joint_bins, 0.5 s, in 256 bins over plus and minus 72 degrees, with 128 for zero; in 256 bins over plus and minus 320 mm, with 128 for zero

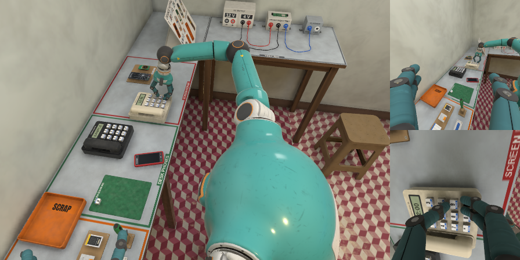R joints 68 95 -50 91 -84 73 7, 518 -484 54, 17 3 -98, -97 -14 -17, 19, tips 0 -18 146, 12 18 147, -12 18 147. L joints 42 63 63 129 -60 87 -91, 326 286 421, 57 -81 -17, -82 -55 -14, 126, tips 0 75 145, 12 -74 147, -12 -74 147. Torso joints 413. Base. Camera 103 334 879, 18 -61 -77, -96 -29 0

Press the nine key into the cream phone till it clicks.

144 116 120 112 126 159 124 39 128 128 128 128 128 128 128 128 128 128 127 128 128 128 128 128 255 128 128 128 128 128 128 128 128 128 128 128 128 128
